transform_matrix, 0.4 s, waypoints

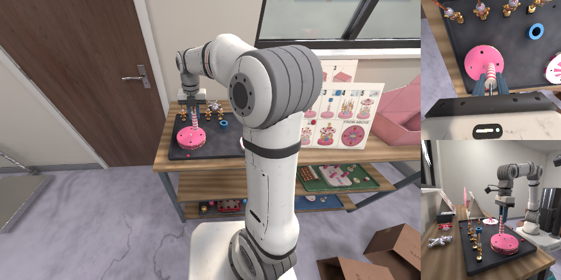R 532 201 145, 0 -1 -100, -2 -100 1, 23. Base. Camera 5 147 518, 71 -3 -71, -4 -100 0
matrix: 1.000 -0.018 0.003 0.532 -0.018 -1.000 -0.009 0.201 0.003 0.009 -1.000 0.145; gripper: 0.023
base: 0.000 0.000 0.000

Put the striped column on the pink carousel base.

matrix: 0.978 0.207 0.001 0.522 0.207 -0.978 -0.003 0.223 0.001 0.003 -1.000 0.135; gripper: 0.013
